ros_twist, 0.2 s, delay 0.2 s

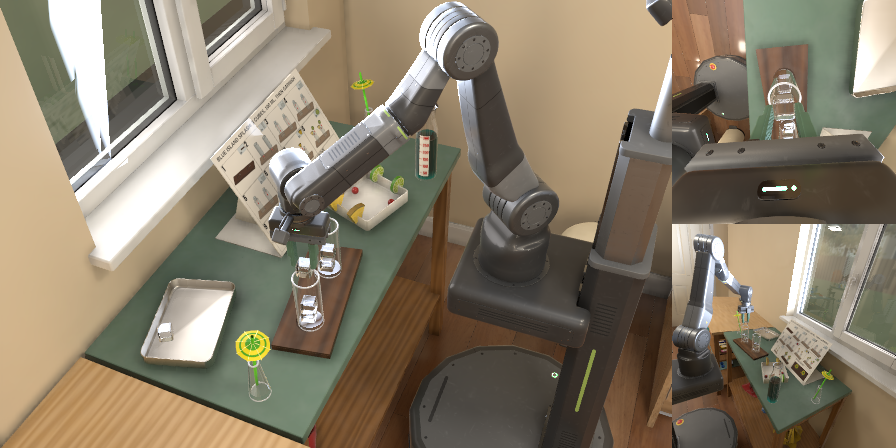R 427 281 202, 1 0 -100, 98 18 1, 30. Base. Camera -104 1158 1220, 34 -66 -67, -91 -41 -6

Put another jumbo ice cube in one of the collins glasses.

twist: {linear: {x: 0.003, y: 0.004, z: -0.071}, angular: {x: 0.00, y: 0.00, z: 0.00}}
gripper: {position: 0.027}
cmd_vel: {linear: {x: 0.000, y: 0.000}, angular: {z: 0.00}}
